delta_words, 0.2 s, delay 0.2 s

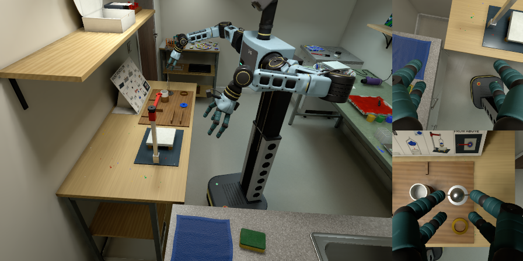R -171 651 1642, -43 90 2, 5 0 100, 33, tips 18 -25 131, 19 25 131, -19 24 131, -19 -25 131. L 82 511 717, -42 91 -5, -12 0 99, 99, tips 19 58 131, 19 -57 131, -19 -58 131, -19 58 131. Base. Camera 886, 2 60 80, 100 -4 0

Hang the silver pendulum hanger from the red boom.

R right 1 down 10 tipaway 0 close 2t500503500i500497500m500497500r500503500 L right 0 open 1t500500500i500500500m500500500r500501500 B500500500
